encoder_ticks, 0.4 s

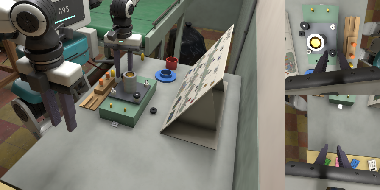R joints 133 51 -124 93 -65 91 114, 469 -321 188, 0 0 -100, 99 17 0, 35. L joints 119 22 -111 112 -68 72 12, 371 54 93, 0 -1 -100, -94 -35 0, 36. Torso joints 328. Base. Camera 836 -555 577, -42 68 -61, 84 54 2
3558,2631,639,3102,1311,3079,3346,35,3398,2296,782,3325,1274,2862,2190,36,328,0,0,2048

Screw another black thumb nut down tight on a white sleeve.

3558,2632,639,3103,1311,3079,3346,35,3468,2265,711,3327,1329,2797,2725,36,328,0,0,2048
